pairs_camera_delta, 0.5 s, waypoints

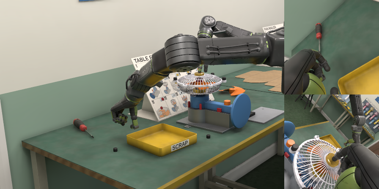R 256 -106 1720, -3 100 9, -40 7 -91, 54, tips 15 -1 125, 15 94 125, 6 43 74, -10 40 66, -22 39 59. L -54 124 1499, 4 97 25, 68 16 -72, 22, tips 17 -21 107, 17 -73 107, 6 -44 73, -10 -40 63, -22 -39 56. Base. Camera 557, -5 -97 -25

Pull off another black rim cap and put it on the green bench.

R: position x=+1 y=+11 z=+4 rotation rx=+1.8 ry=+0.4 rz=-1.2 grip=-15 thumb thumb_x=+0 thumb_y=+0 thumb_z=+0 index index_x=+1 index_y=-9 index_z=+1 middle middle_x=+0 middle_y=+0 middle_z=-1 ring ring_x=+0 ring_y=+0 ring_z=+0 little little_x=+0 little_y=+0 little_z=+0 | L: position x=+74 y=-90 z=+77 rotation rx=+0.6 ry=+11.4 rz=+3.0 grip=-1 thumb thumb_x=+0 thumb_y=+0 thumb_z=+0 index index_x=+0 index_y=+1 index_z=+0 middle middle_x=+0 middle_y=+0 middle_z=+0 ring ring_x=+0 ring_y=+0 ring_z=+3 little little_x=+1 little_y=+0 little_z=+3 | base forward=+0 left=+0 turn_left=+0.0
